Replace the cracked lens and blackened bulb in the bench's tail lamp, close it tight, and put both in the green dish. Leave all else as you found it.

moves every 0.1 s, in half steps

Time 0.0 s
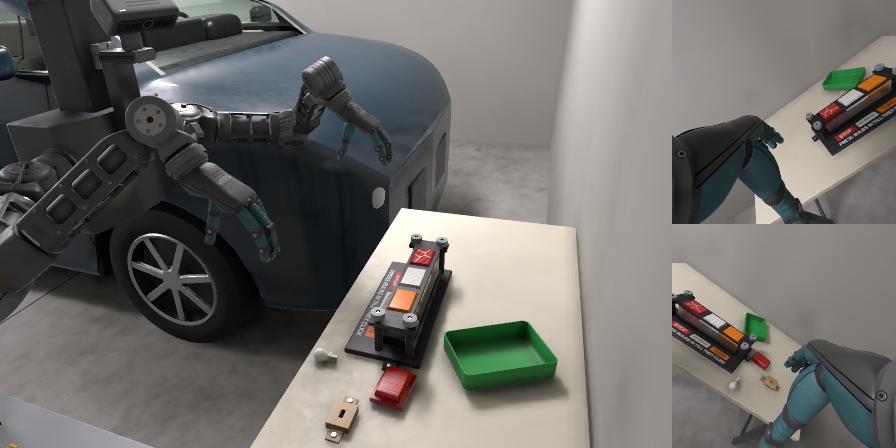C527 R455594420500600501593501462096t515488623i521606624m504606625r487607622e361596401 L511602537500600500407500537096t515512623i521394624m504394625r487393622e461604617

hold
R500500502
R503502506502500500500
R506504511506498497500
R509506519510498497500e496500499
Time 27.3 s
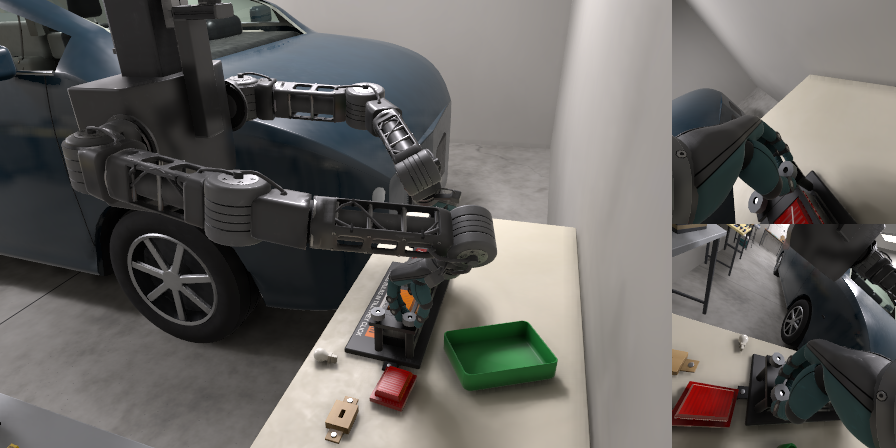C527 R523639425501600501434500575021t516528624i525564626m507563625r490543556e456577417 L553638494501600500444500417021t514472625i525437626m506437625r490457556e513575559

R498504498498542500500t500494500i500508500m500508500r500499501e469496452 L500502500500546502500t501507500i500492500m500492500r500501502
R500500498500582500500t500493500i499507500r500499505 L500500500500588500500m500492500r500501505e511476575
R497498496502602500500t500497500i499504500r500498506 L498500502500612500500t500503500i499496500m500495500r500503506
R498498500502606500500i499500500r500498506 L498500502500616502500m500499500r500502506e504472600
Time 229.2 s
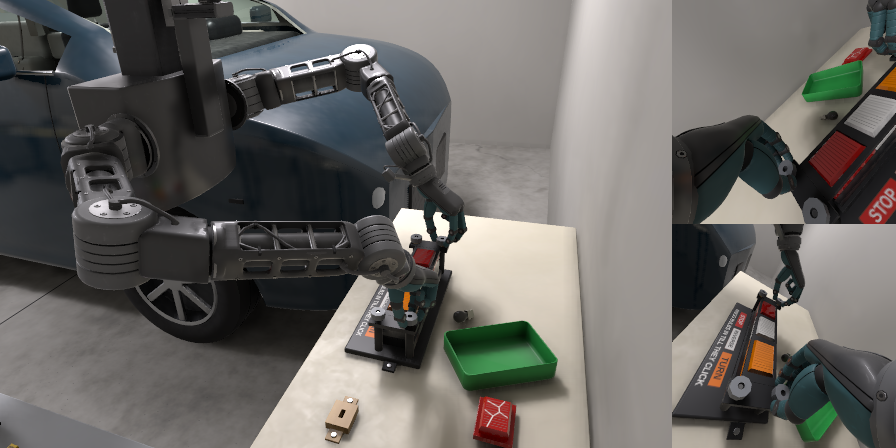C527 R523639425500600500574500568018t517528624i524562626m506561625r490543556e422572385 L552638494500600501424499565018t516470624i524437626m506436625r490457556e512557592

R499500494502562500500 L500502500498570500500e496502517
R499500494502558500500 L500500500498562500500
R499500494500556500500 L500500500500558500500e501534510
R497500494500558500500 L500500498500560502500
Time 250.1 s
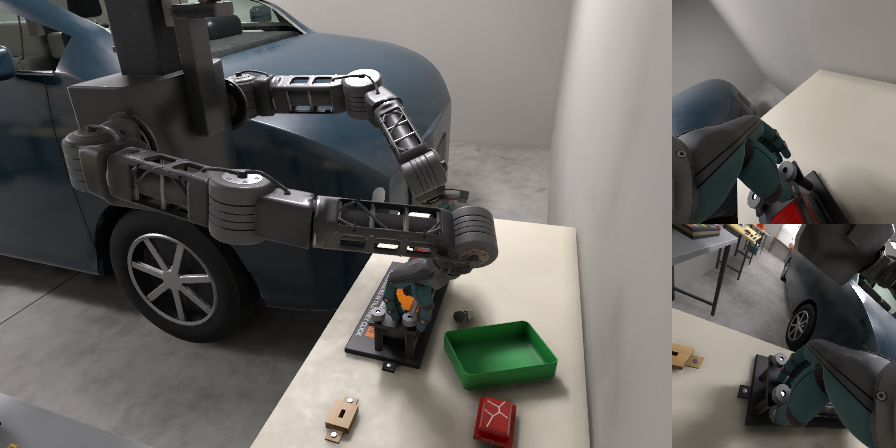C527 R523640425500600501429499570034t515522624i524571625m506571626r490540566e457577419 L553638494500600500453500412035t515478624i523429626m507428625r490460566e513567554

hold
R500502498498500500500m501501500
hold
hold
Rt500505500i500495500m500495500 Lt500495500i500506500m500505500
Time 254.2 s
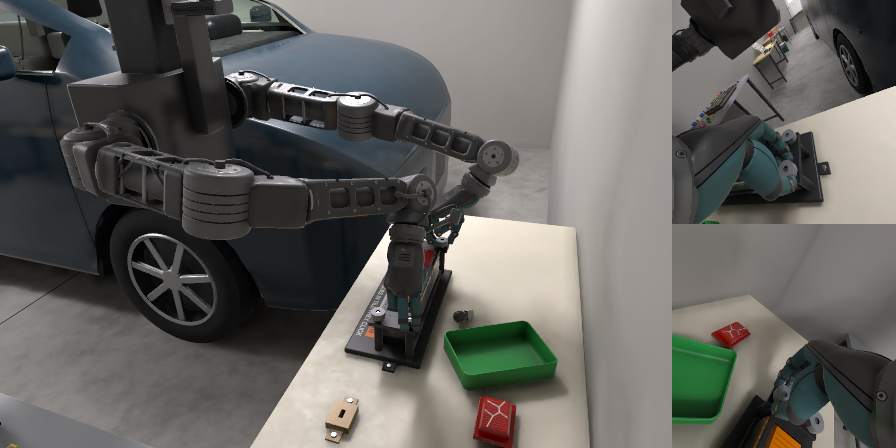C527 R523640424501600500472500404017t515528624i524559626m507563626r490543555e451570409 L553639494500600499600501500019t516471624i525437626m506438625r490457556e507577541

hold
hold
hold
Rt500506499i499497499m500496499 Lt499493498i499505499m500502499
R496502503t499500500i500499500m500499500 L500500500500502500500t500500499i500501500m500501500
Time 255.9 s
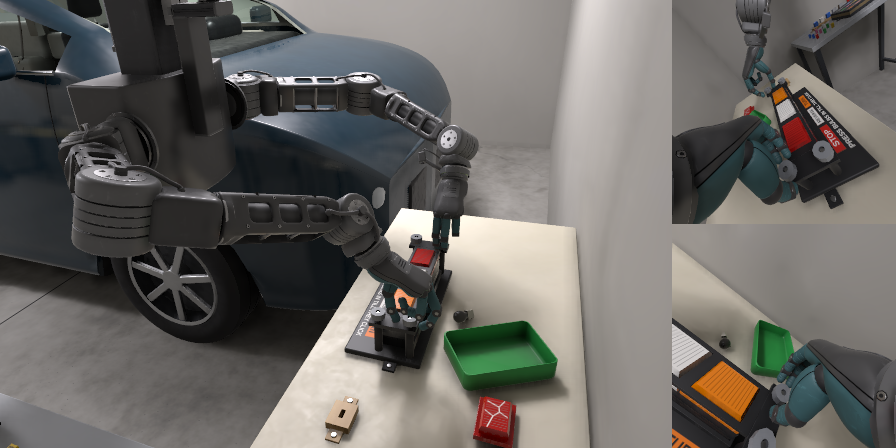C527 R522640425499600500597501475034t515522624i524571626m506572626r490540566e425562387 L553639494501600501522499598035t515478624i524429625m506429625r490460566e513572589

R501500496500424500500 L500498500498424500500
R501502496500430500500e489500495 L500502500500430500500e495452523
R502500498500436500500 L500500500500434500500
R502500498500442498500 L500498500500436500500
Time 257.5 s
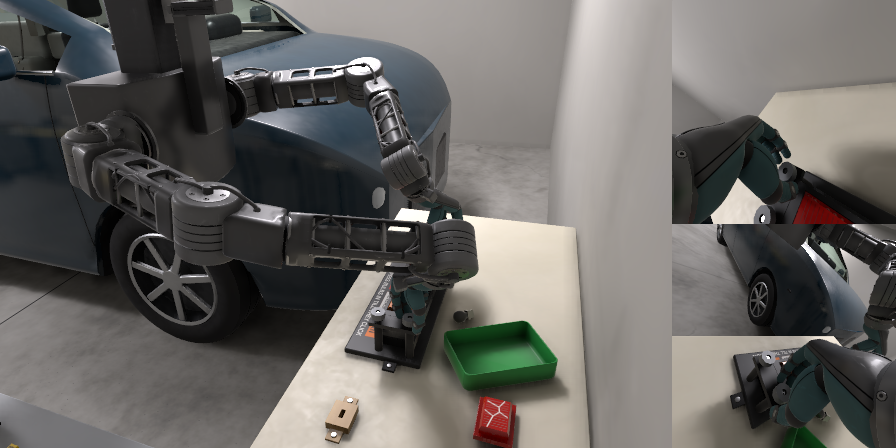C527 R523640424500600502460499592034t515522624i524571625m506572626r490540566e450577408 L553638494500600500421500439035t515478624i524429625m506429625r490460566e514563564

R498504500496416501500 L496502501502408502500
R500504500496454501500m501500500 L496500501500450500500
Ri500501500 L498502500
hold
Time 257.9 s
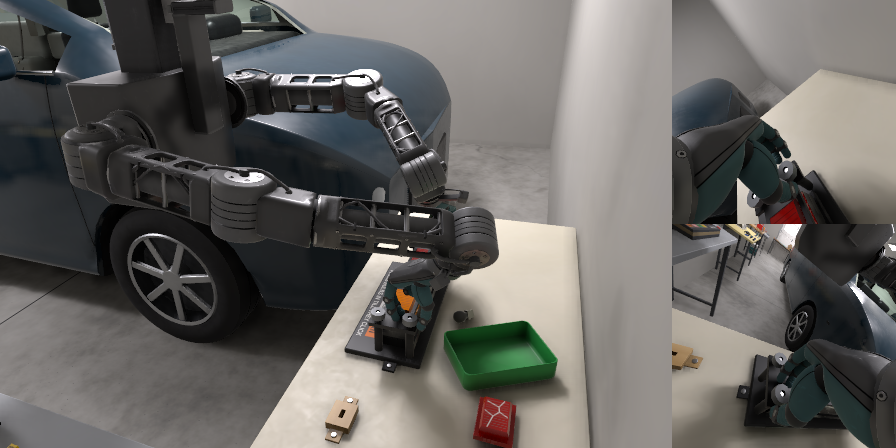C527 R523640425500600502429498570034t515522624i524570625m507571625r490540566e458577420 L553638494500600500453500412035t515478624i524429625m506429625r490460566e513567554

hold
Rt500505500i500496500m500495500 Lt500495500i500504500m500505500
R499504496 L500500500500502500500
Rt500505500m500495500 Li500504500m500505500
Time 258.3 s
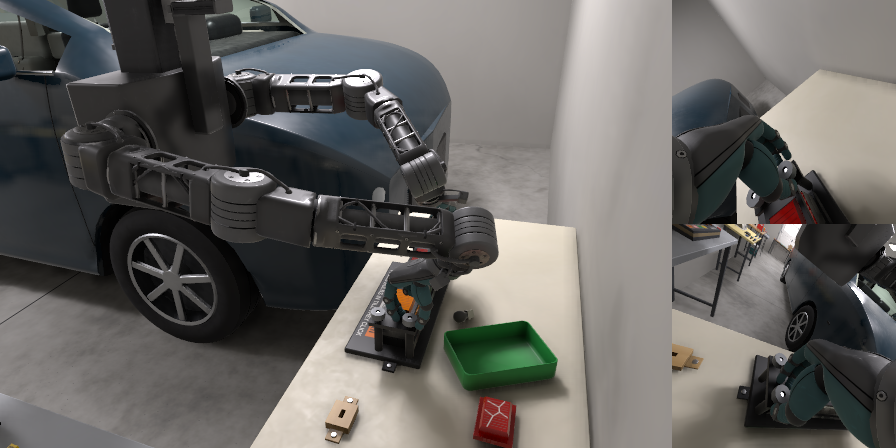C527 R523640425499600502429498570028t515525625i524568625m507567625r490540566e458577420 L553639494500600500452500412027t515474624i524432625m506433625r490460566e513567554

R501504496496500499500t500499500i500495500m500495500 Lt500496500i500504500m500505500
Rm500495500 Li500504500m500505500
Ri500495500m500495500 Lt500499500i500504500m500505500
Ri500495500m500495500 Lt500501500i500504500m501500500
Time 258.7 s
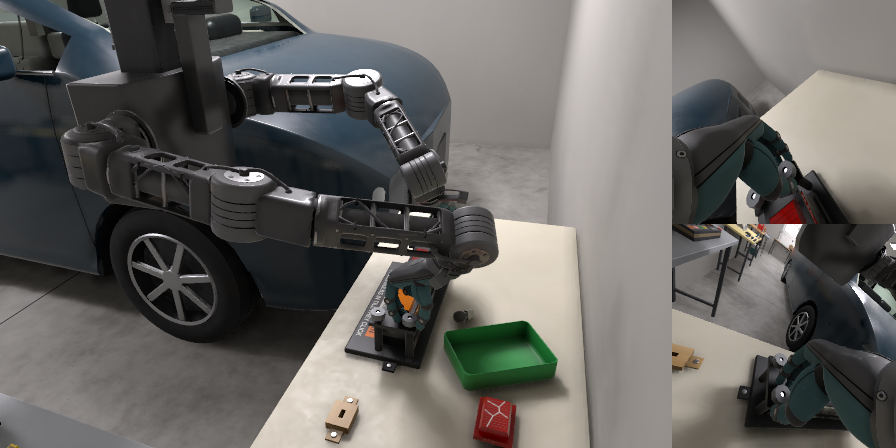C527 R523640425499600501429499570024t515524625i524565626m507562626r490540566e458577420 L553639494500600500452500412022t515473624i524437625m506437626r490460566e513567554

R501504496498508498500i499494500m500494500 L498500500500506500500i500504500
R501504494498542498500i499494500m500499500 L500500500500542500500i500505500
R501504494498578498500i500494500e443496413 L500500500500582500500t500493498i499502499m499505498e509468563
R501504494498598498500t501505499i500498499m499496498 L498502500500606500500t501487497i499504498m499507498r500500497
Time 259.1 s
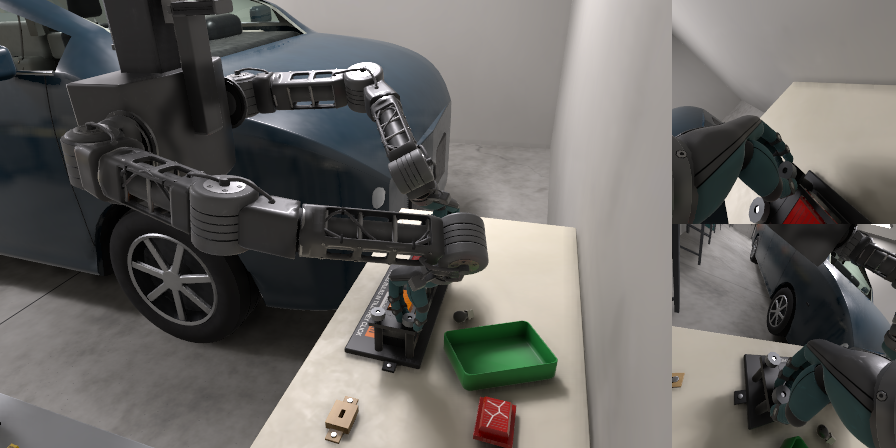C527 R522640425500600501457499590022t515524624i524560626m507563626r490540566e452577411 L553639494500600500423500437020t515473624i524438626m506437625r490460566e514564560

R503504495498604500500t501512498i499495498m499491497r500500498 L500500500500610500500t501486497i498505498e507468590
R505504493498606498500t502518495i498493496m499488495r500500497e409492412 L500500500500610500500t500486497i499507498m500506498r500500497
R503502493500604498500t501518495i498491496m499487495 L500500500500608502500t499485496i498509497m500507497r500500497
R503502492500602498500t500516495i498491497r500500497 L500500500500608502500t499484495i498510497m500508497e493492592
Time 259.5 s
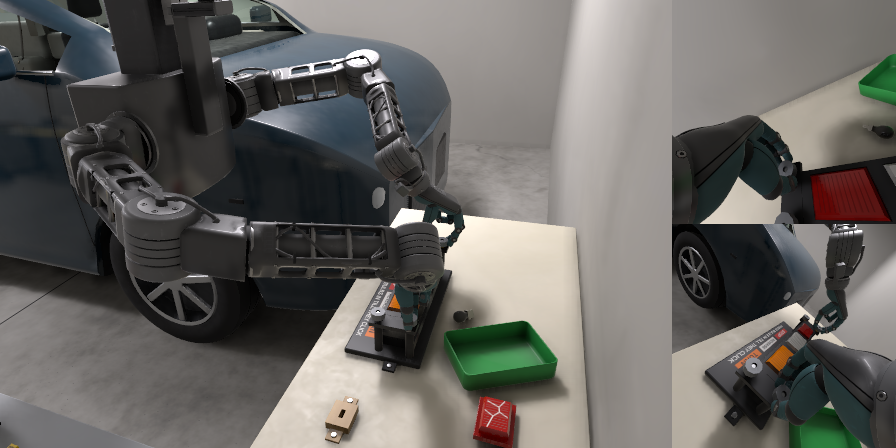C527 R523640425499600500527500596017t516528624i524560625m507562626r490540563e435575394 L553639494500600501401500510018t517471624i524437625m506438625r490460561e514559579

R503500492500596498500r500500497 L500500500498606500500t499484495r500500497
R501500492500588498500e440466464 L500500500498598500500r500499497e489494564
R501500492500582498500r500501497e456458474 L500500500500588502500t498484495m500509496
R501500492500574498500e469456484 L502500500500578502500e495494521
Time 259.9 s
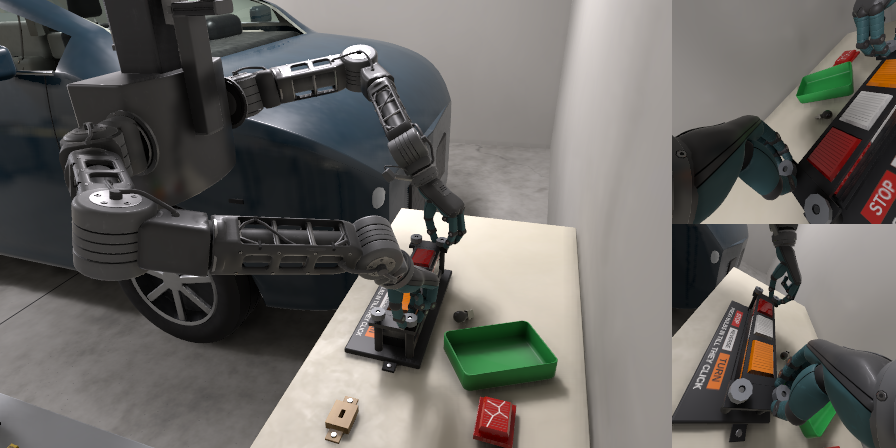C527 R523640425499600500577501563017t516528624i524560625m507562626r490541559e423569386 L553639494500600501429499571018t516470624i524437626m506438625r490459558e512558592

R499498492500566498500e483456492 L500500500498568502500i498511496r500499498
R499498494500560498500r500501498e490454497 L502500500498562502500
R499498494500560498500e494474499 L502500500498560502500
R497500494500562498500 L500498500498560502500r500499499e501556510
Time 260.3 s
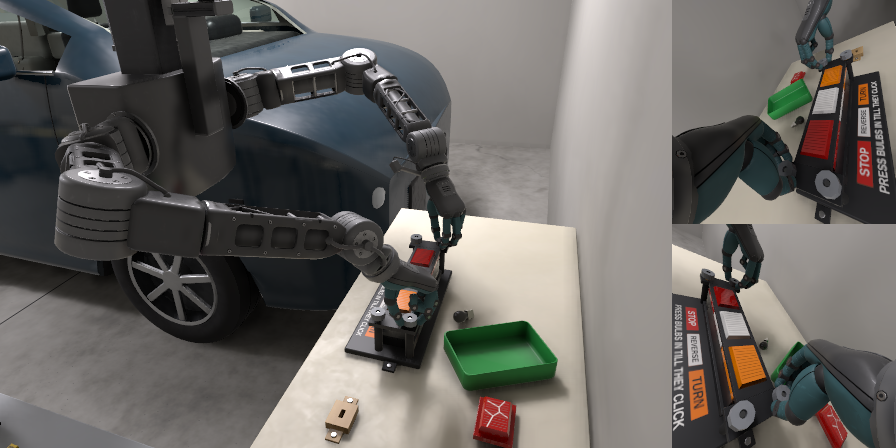C527 R523640425499600500597501525017t516528624i524560625m507562626r490542557e421562385 L553639494501600500468500595018t516470624i524437625m506438625r490458556e512560595

R497500494500566500500t499515496r500501499e500500500 L500498500500562502500
R497498494502572500500 L502500500500566502500
R497498496502580498500 L502498500500572502500
R497498496500588498500 L500498500498578502500
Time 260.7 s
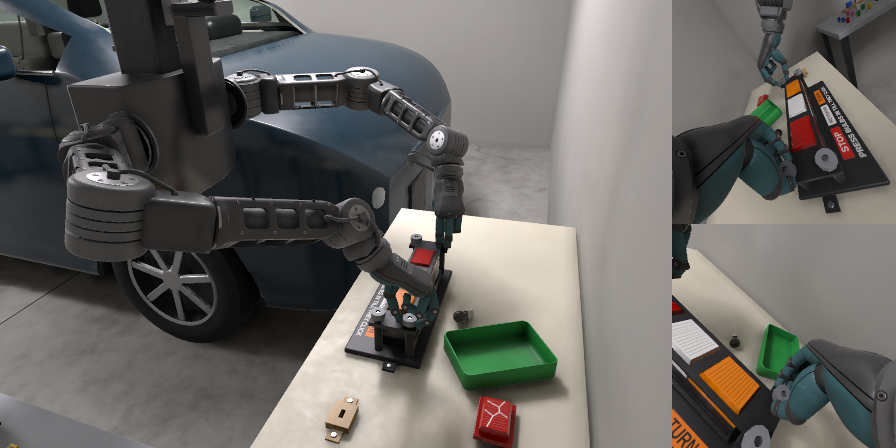C527 R523640425500600500596501473017t516528624i524560625m507562626r490543556e423563386 L553639494501600501516499599018t516470624i524437625m506438625r490457556e513571592

R498498498500598500500e553502529 L502498500498586502500t498485495
R498498498500606500500t498515496 L502498500500592502500
R498500498500610498500e572508548 L502498498500596500500
R495502497500610500500t502516495i499494497 L500498498500594500500
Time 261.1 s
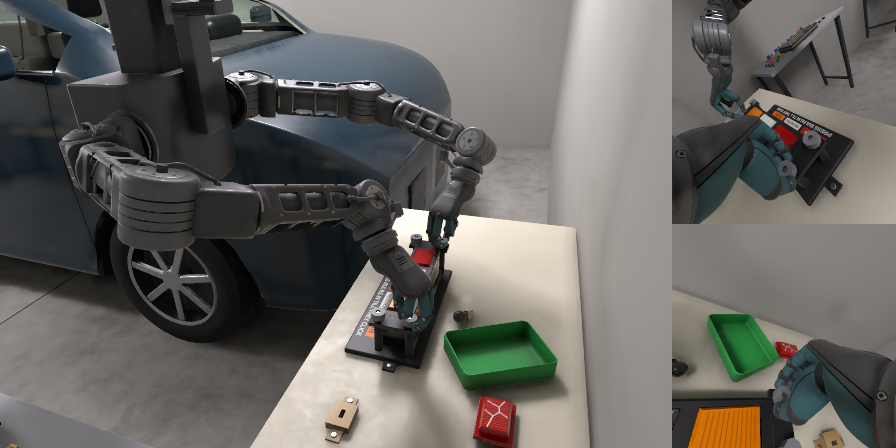C527 R523640424500600500553500415017t513528624i524558625m507563626r490543556e436565394 L553639494501600500573500568018t516470624i524437625m506438625r490457556e514577576

R494500499500610500500t503518495i499492498m498484494e572504563 L500498500500592502500
R494500501500588500500 L500496498500570502500
R494500503500546500500 L500496498502536502500
R494500503500514500500t506518495i497492497 L500496500502510500500t495485496m500508497
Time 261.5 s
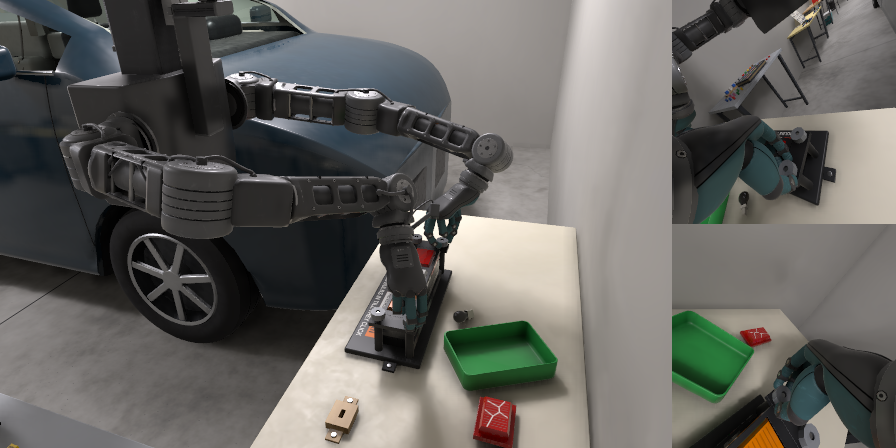C527 R523640424500600500507500400016t511529624i525558626m506562627r490543556e447566404 L553639494500600500594500534018t518470624i523437625m506438625r490457556e513578557

hold
Lt494485495
R496500503500512500500t507515496i497493497m500486494 L500498500500510500500t493488496i499509497m500507497
R496502503502530500500t507513497i498494498m500487495 L500498500500530500500t492490497i499508498m500506498
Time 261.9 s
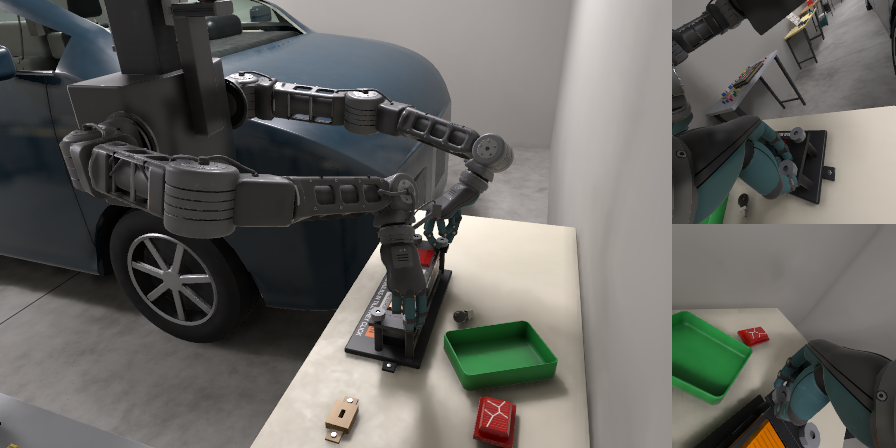C527 R523640424500600500502500400016t511528624i525558625m506562627r490543556e447567404 L553639494500600499596500530018t517470624i524436625m506438625r490457556e512578556

R496502503502544500500t507511497m500488495 L500498500502544500500t493491497i499507498
R496502503500550500500i498495498 L498498502502548502500t495493498i499507498m501505498
R496502503500540498500t508510497m500489495e518502524 L498498502502538502500
Rt509510498 Lt501495499i499509498m500503499
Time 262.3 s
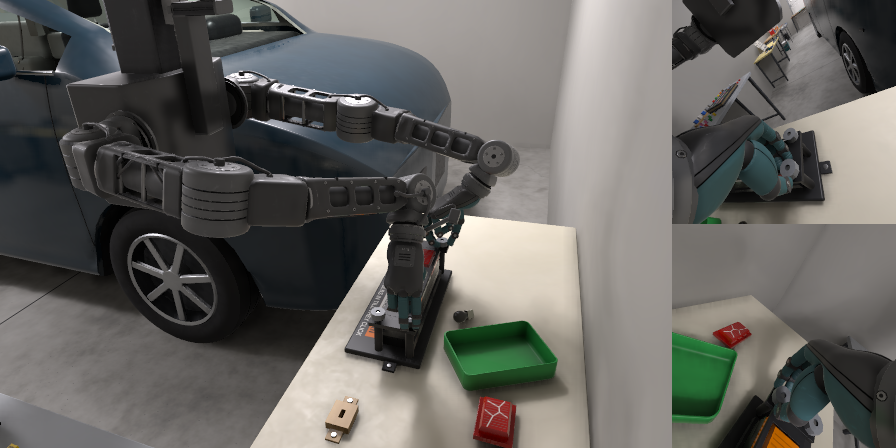C527 R523640424499600500473500404018t512527624i525560625m507560626r490543556e451569409 L553639493500600500600500501017t511469624i524436626m507439625r490457556e507578540

Lt502496499i499509497
R503500506500502500500m499492497
Rm499493497 Lt503495499i499507498
hold
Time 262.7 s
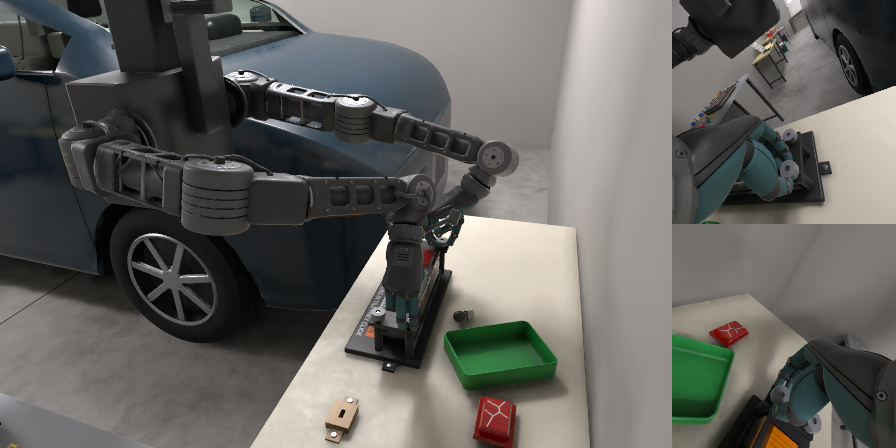C527 R522640424499600500472499404018t514527624i524560626m507560626r490543556e452569410 L553639493500600500600500500017t511470624i524437626m506440625r490457556e506577539

Rt503505499i499496499m500496498
R503500504502502498500t500499500i500499500m501500500 L503500506500500500500t504495499
Rt500497500i500502500m500502500 Lm500501499
R503502504500500498500t500496500i500504500m500504500 Lt504495499
R503500504500480498500t501492500i500511499m500512499r500499502 Lt504495499
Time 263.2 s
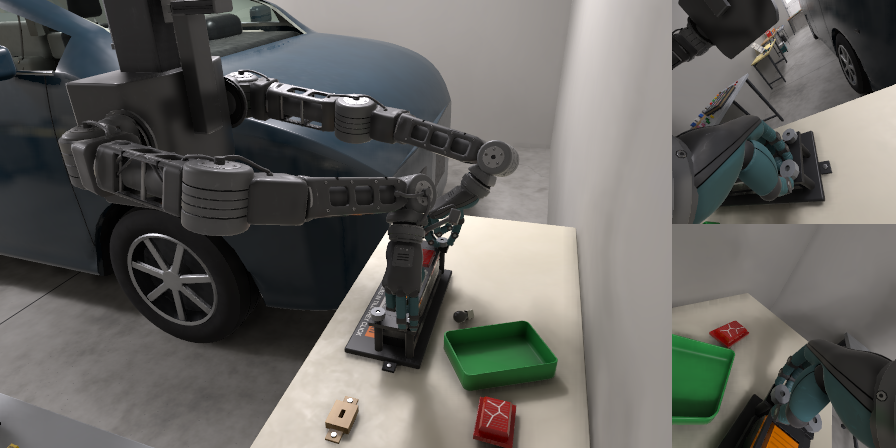C527 R523640424500600500473500404025t513523624i525564626m507563626r490543556e452569410 L553639493500600499600500500018t512470624i524437626m506439625r490457556e506577539

R502500502500448500500t501496500i499511499m499513499r500499505
R502498498498422500500t501500500i499506500r500498506
R502498500498414498500m499501500r500498506 Lt505495499
R502498502500412498500t501502500r500499505e449474451
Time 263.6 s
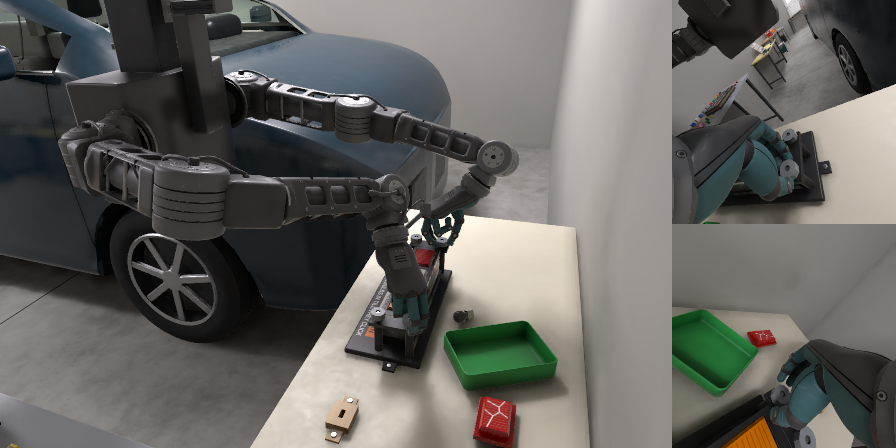C527 R523640424500600500527500404036t514521624i524572626m506574625r490540563e445566401 L553639493500600499600500500018t512470624i524437626m506439625r490457556e506577539

R502498502500414500500m500497500 Le503498506
R500498500500414500500
R500498500500414500500 Lt506495499i498508497
R500502500500432500500 L501500506
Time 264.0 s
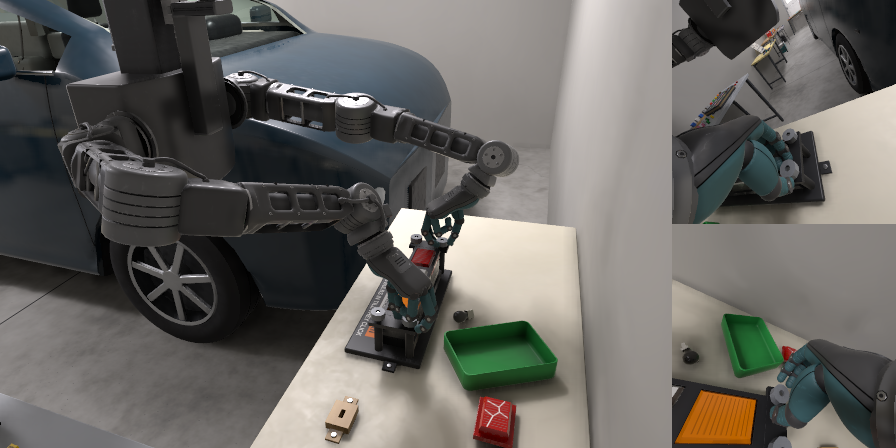C527 R523640424500600500577500437035t515522624i524572626m506572625r490540566e433562392 L553639493500600499600500500018t512471624i524437625m506439625r490457556e507577539

R502498502500464500500
R502500502
hold
hold
hold
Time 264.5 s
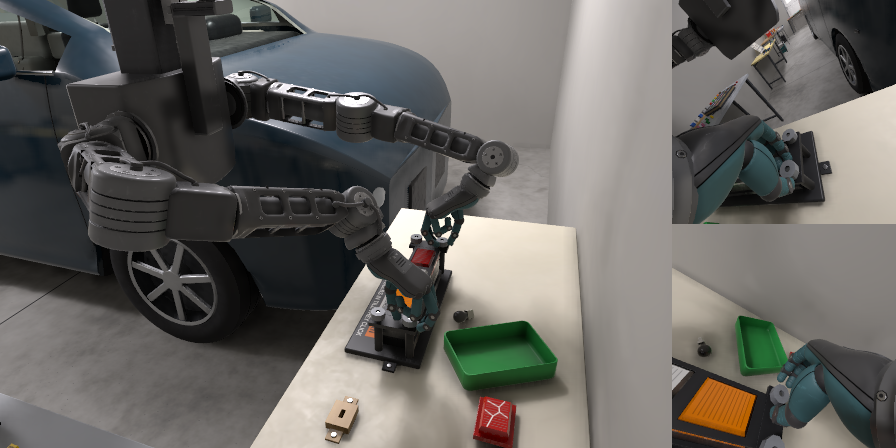C527 R523640424500600500583500444034t515522624i524572626m506572625r490540566e430562390 L553639493500600499600500500018t513471624i523437625m506439625r490457556e507577540

R500500502500502500500t500504500i500494500m500495500
hold
Rt500504500i500494500m500495500
Rt500504500i500494500m500495500
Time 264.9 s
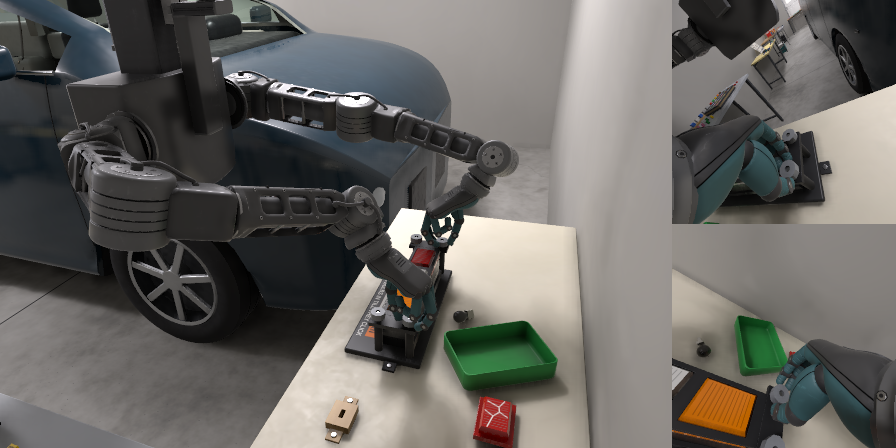C527 R523640424500600500582500443025t515526624i524566626m506567625r490540566e430562390 L553639493500600499600500500018t513471624i523437625m506439625r490457556e507577540

Ri500494500m500495500 Lt506493499i499507498
Rt500499500i500499500m500495500
Rm500495500
R500500502500504500500t500504500i499496499m500499500
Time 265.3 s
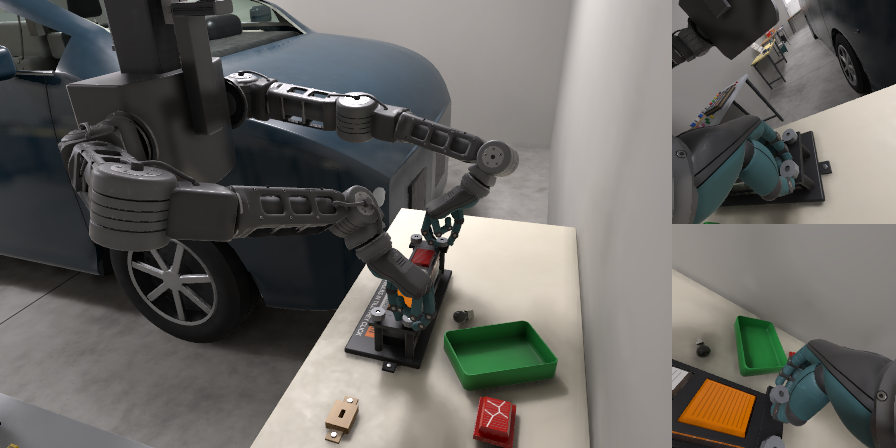C527 R523640424500600500582500443022t515525624i524564626m506561626r490540566e430562390 L553639493500600499600500500018t513471624i523437625m506439625r490457556e507577540

R500502502500532500500t501511498i499492498m500496498r500500499
R500502502502564500500t501515497i499490498m500495497r500500497e545504530
R500502502502582500500i499491497m500495497
R500502502500584500500t504515496i498491497m500494497r500500497
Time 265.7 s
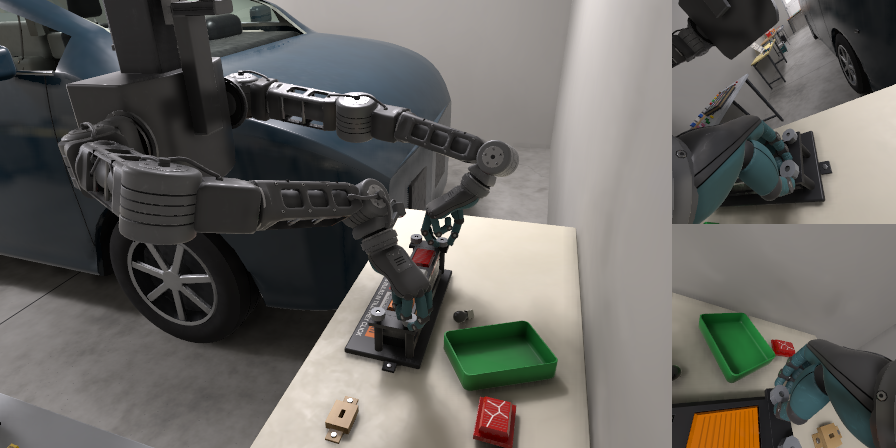C527 R523640424500600500550500413017t511528624i524561626m506560624r490540563e437563395 L553639493500600499600500500018t513471624i523437625m506439625r490457556e507577540

R500502502500584500500t507516496i498491497r500500497e557516548
R501502504500580500500t509518495i498491497m500493497 Le500502500
R503502504500552500500t512517495r500500497
R503500504i498490497
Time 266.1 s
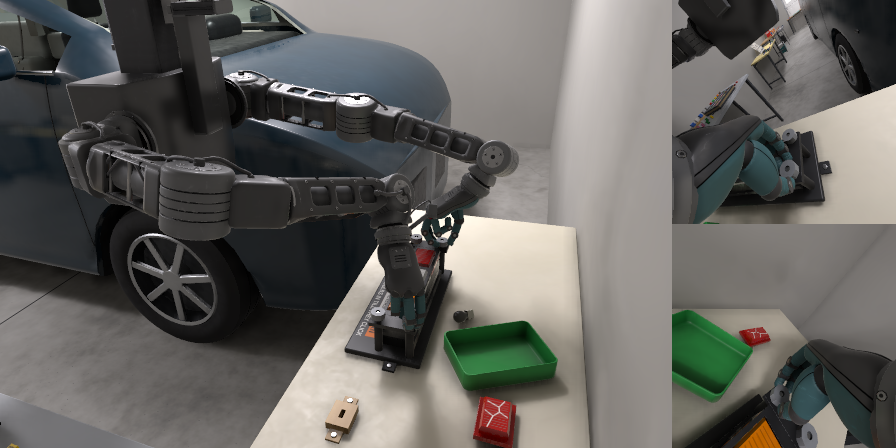C527 R522640424500600500507500400014t507531623i525560625m507560624r490540559e446567403 L553639493500600499600500500018t513471624i523437625m506439625r490457556e507577540

Rt515516495m499493497r500501497
hold
R504500501500508500500t516514496m499494498r500501498
R504500501502540500500t515512497i497491496m500496498r500501499e521506523
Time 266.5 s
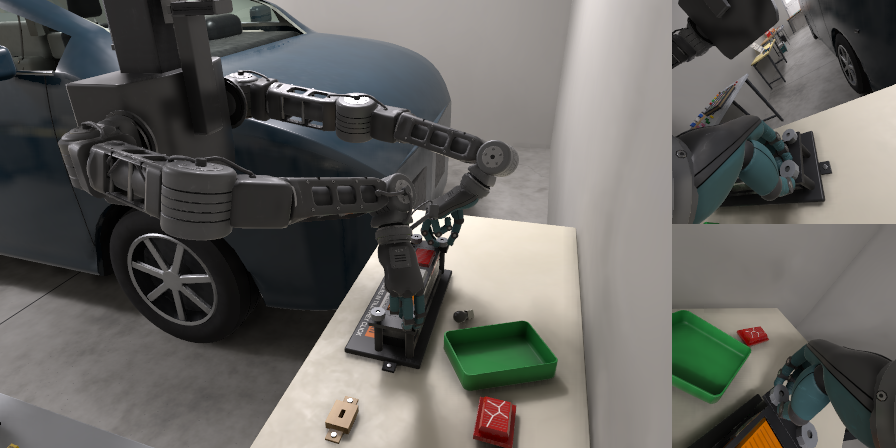C527 R522640424500600499503499400014t508530623i525560626m506559624r490542557e447567404 L552639493500600499600500500018t513471624i523437625m506439625r490457556e507577540

R504502501502568500500t514511498i497492497m500497499r500501499
R503502504502556500500t514510498m500498499r500502499
Rt514509499i497493498m500498500
R502500502500506500500t514508499
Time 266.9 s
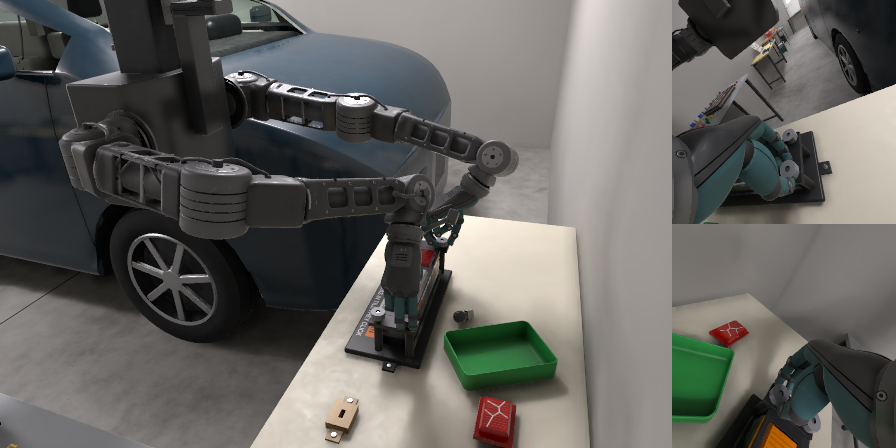C527 R522640424499600500473500404015t508530623i524562626m506559624r490544556e451569409 L552639493500600499600500500018t513471624i523437625m506439625r490457556e507577540

Rt513507499m500499500
Rt509505499i499494498 Lt505494499i499505499m500501500
Rt503502500i500498500 L503498506502500500500t502498500i500502500m500501500
R508500501500502498500t500499500i500501500m500501500 Lt500501500i500499500m500499500
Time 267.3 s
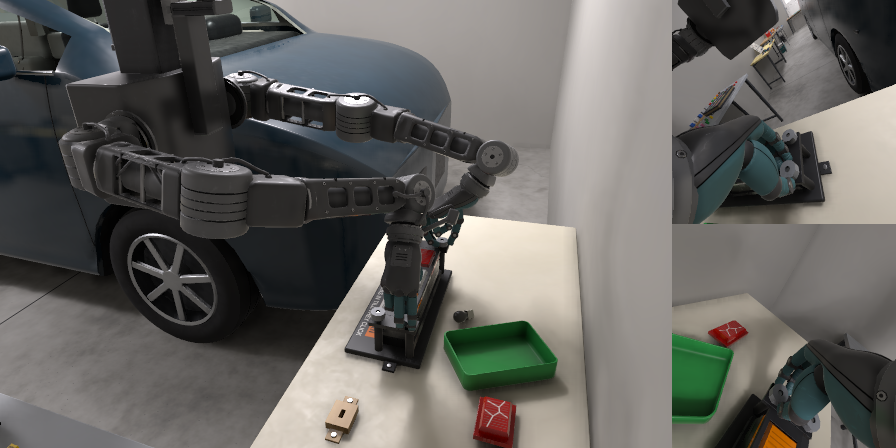C527 R522640424499600500472499404015t507530623i524563626m506559624r490544555e451569409 L552639494500600499600500499020t513472624i523437626m506439625r490457556e507577540

Rt500497500i500503500m500503500 Lt500503500i500497500m500497500
R506496499t501494500i500505499m500505500 L503496504t500505500i500495500m500495500
R507476495502498500500t505483501i500518499m500520500r500498504 L503478504t501510500i500490500m500487500r500502504
R510458486502492500500t506474501i499527499m500532499r500499505 L501460504500494500500t502506500m500486500r500501505
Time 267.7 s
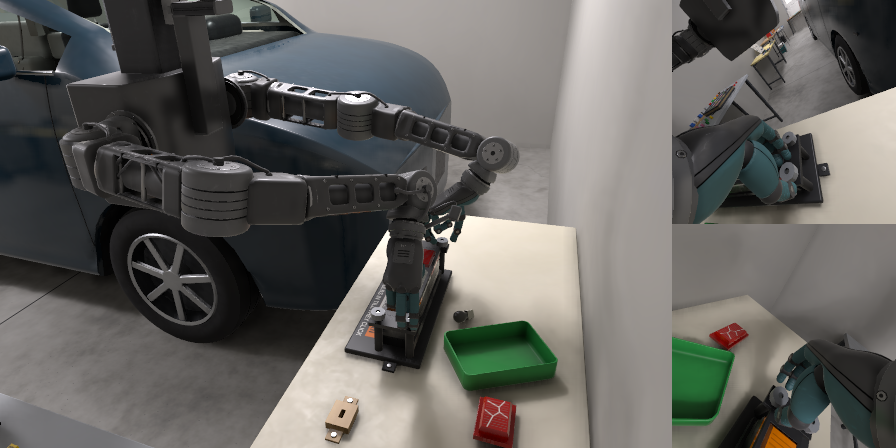C527 R523637424500600500472500404040t510518624i524575626m506573625r490542558e452569409 L553636495500600500600500500036t513480624i523429626m506429625r490459558e508576541

R523462464500466500500t506480501i499521500m500526500r500499505 L498456512500480500500m500492500r500500507
R536480440498436500500m500512500r500499505e471470466 L495468521500462500500m500499500r500501506
R548504423496414501500t502498500i500501500m501501501r500499505e455476454 L492476527500442502500r500501505
R554518411496406499500r500498504e453492452 L492480527500428502500e520488628
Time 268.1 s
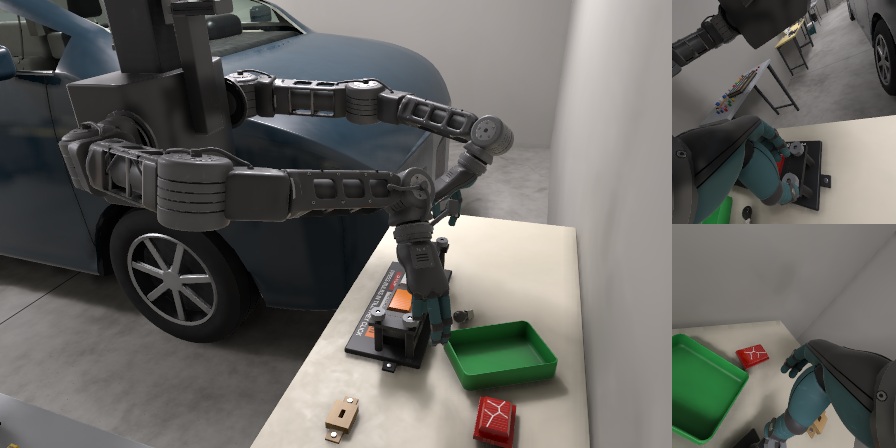C527 R531635411500600499519499402072t514503624i524590625m506591625r490541564e446563403 L552629499500600500595500531041t515481624i523426626m506425625r490460565e514573560

R555534407498406500500e451510452 L491482534500420500500e512488640
R553542408498408498500e456520460 L491480538500416500500e500486639
R550548414498412498500e465530471 L490482540498414500500e487488637
R545548421498418498500e480534485 L490482540498410500500e477484633
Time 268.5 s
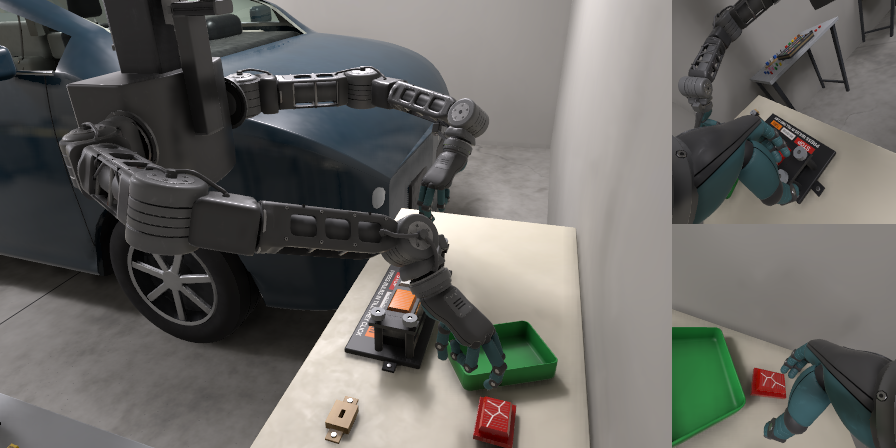C527 R542643393500600499574499433072t515503624i524590625m507591625r490540566e438567395 L550625506501600501561499579041t515481624i523426626m506425625r490460566e514570588

R537536436500430498500 L490480542498406500500e466478628
R529528451500442498500 L488480544500404502500e456476617
R520522469499464496500 L488480544500406502500e452470602
R513522480 L488482542498410500500
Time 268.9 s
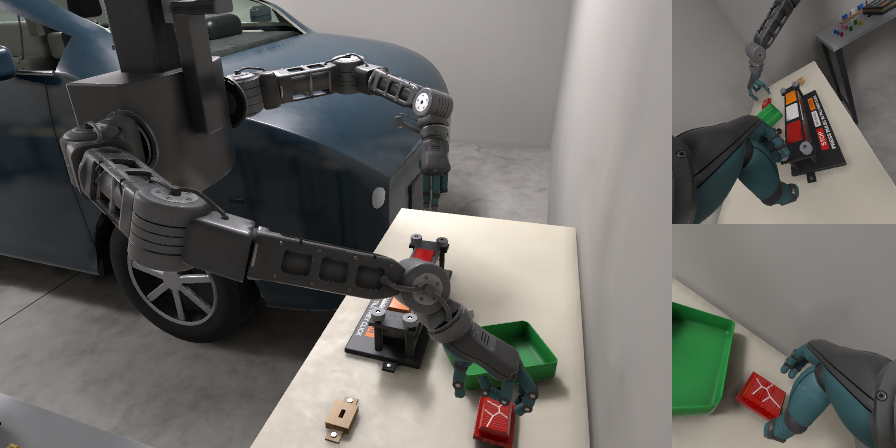C527 R548649384502600499592498462072t515503624i524590625m507591625r490540566e438573395 L548621515500600501498499600041t515481624i523426626m506425625r490460566e505564613

R507516491 L489482538498414500500
R503506495 L489480536500416500500
L491482536500416500500
L491482538500416500500
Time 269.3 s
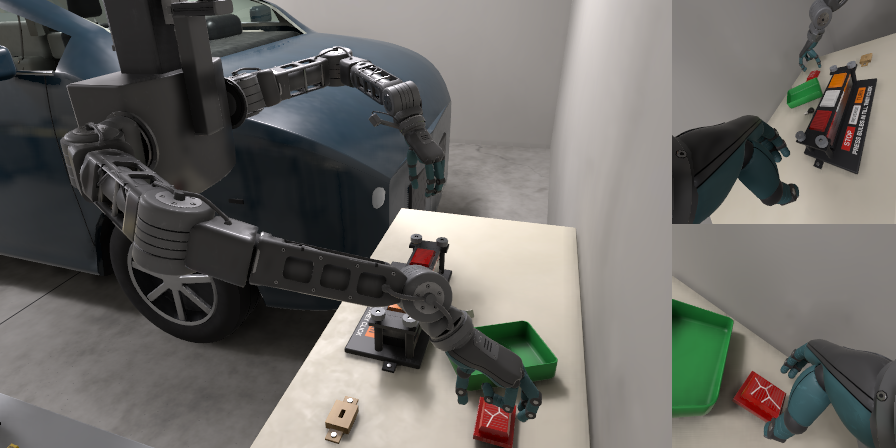C527 R549650383502600499592497462072t515503624i524590625m507591625r490540566e438575396 L545617523500600500442500581041t515481624i523426626m506425625r490460566e497561625

L491482538500418500500
L493482533500422500500e491488509
L496484527500438500500
L499490518500456500500
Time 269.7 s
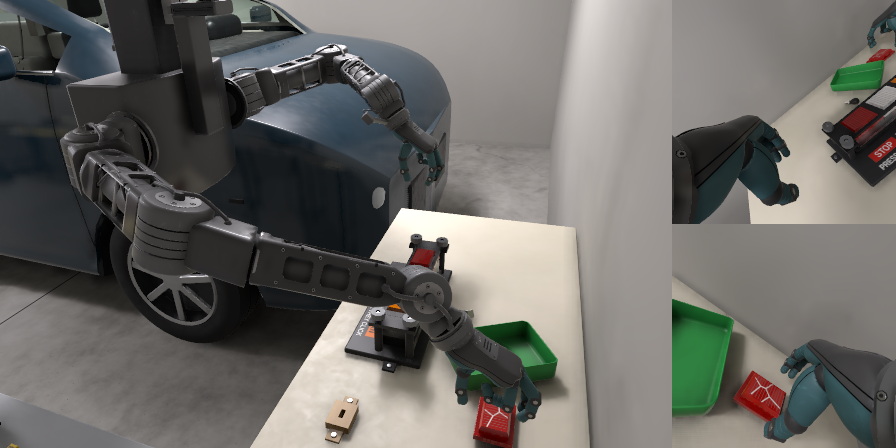C527 R549650383502600499592497462072t515503624i524590625m507591625r490540566e438575396 L544614530500600500410500544041t515481624i523426626m506425625r490460566e494559628

L499496510500476500500
hold
hold
hold
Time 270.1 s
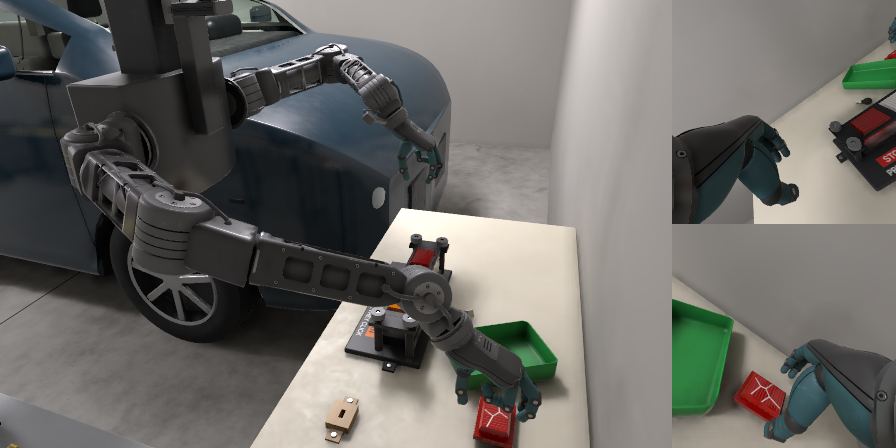C527 R549650383502600499592497462072t515503624i524590625m507591625r490540566e438575396 L544614530500600500407500538041t515481624i523426626m506425625r490460566e494559627

R509520505t500501500i500499500m500499500e509520509 Le498510500
R514538510t501506500i500497500m500497500r500501499
R514550514t500502500i500499500m500499500r500500501
R511542508500502500500t500506500i500496500m500497500r500500499 L500496500
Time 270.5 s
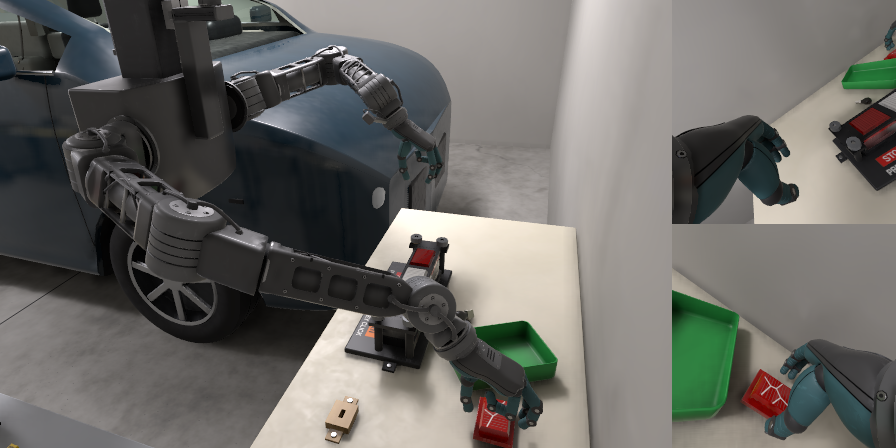C527 R551657385502600499592498462066t515507624i524588625m507589625r490540566e441579399 L544613530500600500407500538041t515481624i523426626m506425625r490460566e494560627

R507544503t500501500i500498500m500499500r500500501
R502534502t500506500i500496500m500496500r500500499
R500520500t500498500i500501500m500499500r500500501
R498514500i500501500
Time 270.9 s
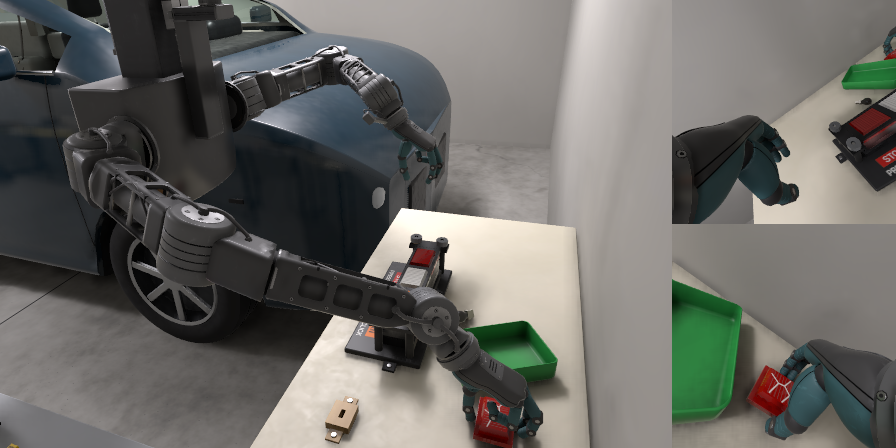C527 R552662385502600500592498461064t515507624i524586625m507586625r490540566e443583401 L544613530500600500407500538041t515481624i523426626m506425625r490460566e494560627

hold
hold
R494514501498498500500t501506500i500495500m500495500
hold
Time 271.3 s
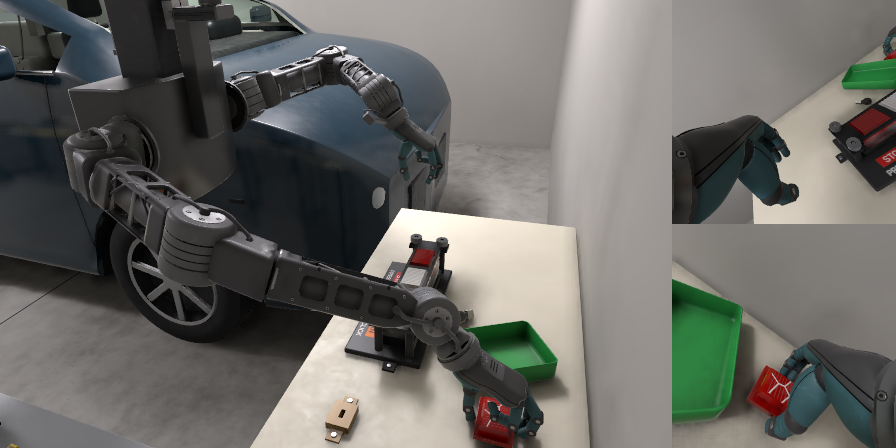C527 R552662385501600500592499462062t515507624i524584625m507584625r490540566e443583402 L544614530500600500407500538041t515481624i523426626m506425625r490460566e494560627

R496514501498500498500i500495500m500495500
R496514501498502498500t500506500i500495500m500495500
Ri500495500m500495500
Ri500495500m500495500
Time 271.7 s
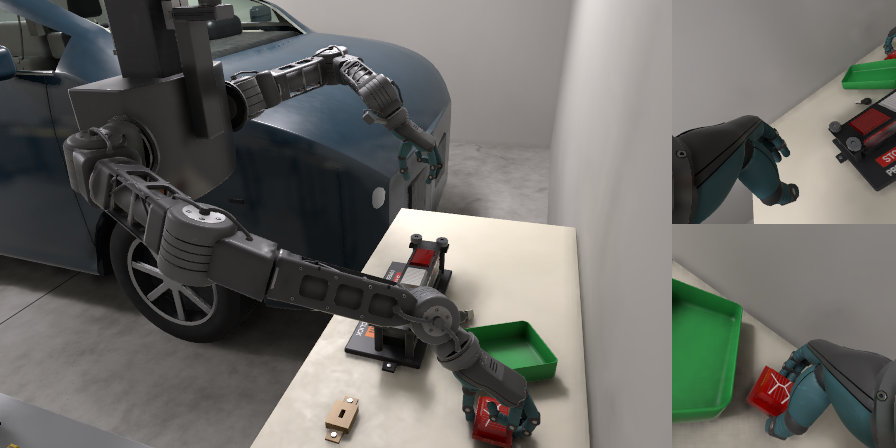C527 R552662385501600499592499461056t515507624i524578625m507578626r490540566e443583402 L544614530500600500407500538041t515481624i523426626m506425625r490460566e494560627

Rt500503501i500499500m500499500
Rt501516499i500495499m500494498r500500499
Rt502529496i499489498m499489496r500500497
Rt503539492i499484497m499484495
